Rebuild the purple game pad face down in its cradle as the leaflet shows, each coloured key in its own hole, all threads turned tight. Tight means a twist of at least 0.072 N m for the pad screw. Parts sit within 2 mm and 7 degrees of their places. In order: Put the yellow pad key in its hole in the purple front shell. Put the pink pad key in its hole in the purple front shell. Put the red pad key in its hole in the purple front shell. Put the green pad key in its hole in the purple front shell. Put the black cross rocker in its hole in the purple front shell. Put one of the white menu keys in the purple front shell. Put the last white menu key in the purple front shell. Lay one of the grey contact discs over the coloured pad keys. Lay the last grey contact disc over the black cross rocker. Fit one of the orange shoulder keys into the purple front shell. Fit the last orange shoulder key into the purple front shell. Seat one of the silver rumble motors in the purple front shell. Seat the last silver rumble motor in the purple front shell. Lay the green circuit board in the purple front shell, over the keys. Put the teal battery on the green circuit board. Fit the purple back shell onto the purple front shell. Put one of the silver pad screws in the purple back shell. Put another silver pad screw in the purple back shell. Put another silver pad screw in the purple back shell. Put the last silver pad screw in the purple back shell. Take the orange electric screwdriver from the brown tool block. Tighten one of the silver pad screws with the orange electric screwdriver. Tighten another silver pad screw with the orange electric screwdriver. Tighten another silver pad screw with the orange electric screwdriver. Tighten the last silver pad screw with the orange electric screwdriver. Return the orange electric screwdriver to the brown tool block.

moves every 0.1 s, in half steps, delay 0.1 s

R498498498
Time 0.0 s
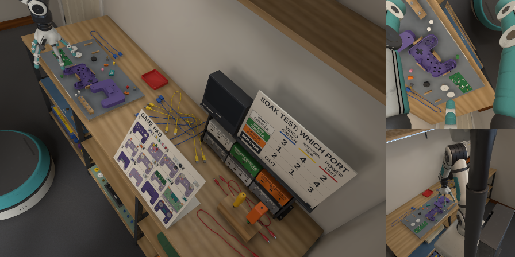C551 R374729517500600500434500575158t500410647i585472647m553573647r447573647l415472647e304594503

B501496500
B504487500
B507475500
B510463500
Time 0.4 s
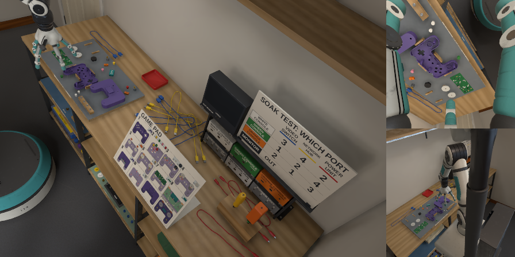C551 R378729515500600500434501575158t500410647i585472647m553573647r447573647l415472647e309594500

B513453500
B515446500
B516442500
B516441500
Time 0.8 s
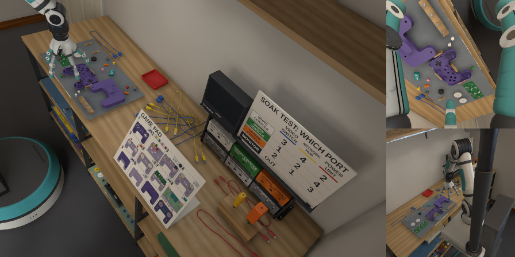C551 R399729501500600500434500575158t500410647i585472647m553573647r447573647l415472647e329594487

B516444500
B515449500
B512456500
B509465500
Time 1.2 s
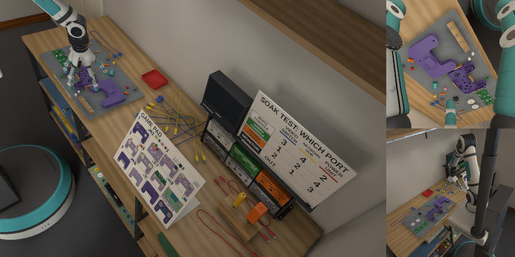C551 R420730488500600500434500575158t500410647i585472647m553573647r447573647l415472647e349594474

B506477500
B503490500
hold
hold
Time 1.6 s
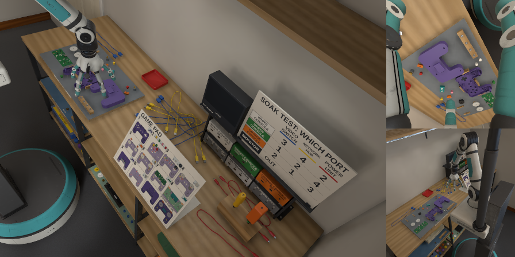C551 R425729485500600500434500575158t500410647i585472647m553573647r447573647l415472647e354594470

hold
hold
hold
hold
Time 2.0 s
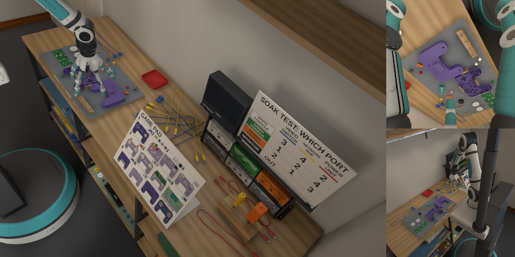C551 R425729485500600500434500575158t500410647i585472647m553573647r447573647l415472647e354594470

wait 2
Ri503499499l497499499
Ri512496494l488496494
Ri519494489l481494489
hold
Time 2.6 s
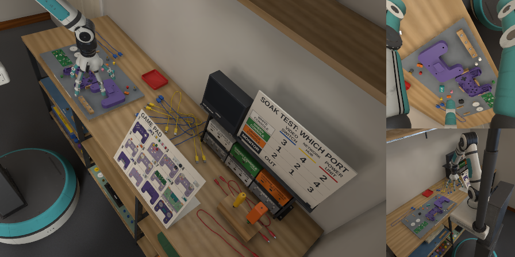C551 R425729485500600500434500575158t500410647i592470644m553573647r447573647l408470644e354594470

Ri513496491l487496491
Ri511497492l489497492
Ri508497493l492497493
Ri505498495l495498495
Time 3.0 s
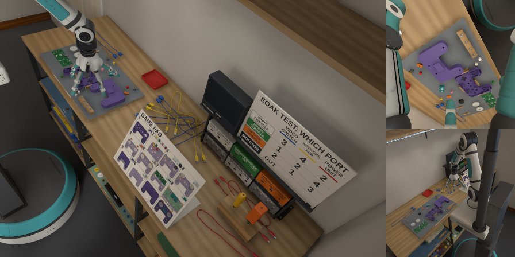C551 R425729485500600500434500575158t500410647i609465632m553573647r447573647l391465632e354594470

Rt500501500m499499500r501499500
R498502508500502500500t500504500m497496500r503496500
R499508518500504500500t500508500m496494500r504494500
R499512526500506500500t500510500m495492500r505492500
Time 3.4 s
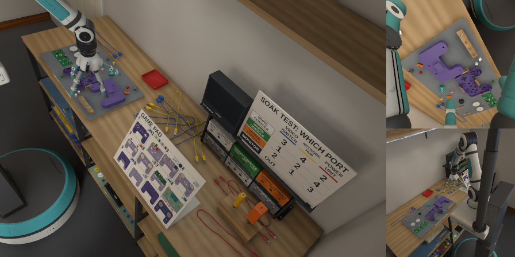C551 R425730486500600500434500575158t500412647i612463629m552571647r448571647l388463629e355595471

R499516532500508500500t500510500m494492500r506492500
R501516536500510500500t500508500m494492500r506492500
R501516538502510498500t500506500m494491500r506491500
R499518538502508498500t500505500m494491500r506491500
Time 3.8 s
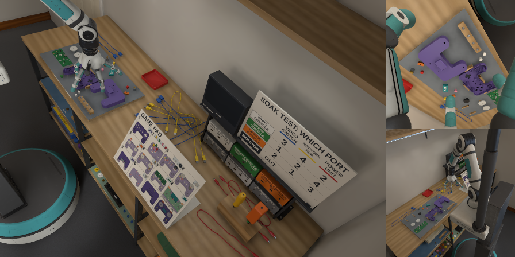C551 R425733493500600499439500579136t500424647i613463629m545561647r455561647l387463629e358597474

R499516538500508500500t500506500m494491500r506491500
R499516538500510500500t500507500m493491500r507491500
R499516538502510500500t500508500m493491500r507491500
R499518536502510500500t500508500m493491500r507491500
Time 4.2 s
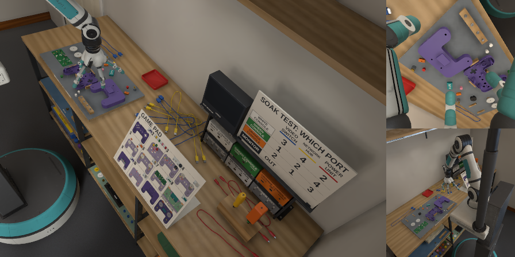C551 R425738503500600500445500584110t500433647i613463629m536549647r464549647l387463629e362600480

R501518536500510500500t500508500m493491500r507491500
R501516538500508500500t500508500m493491500r507491500
R499516538500508500500t500508499m493491496r507491496
R499516538500510498500t500509500m493490492r507490492
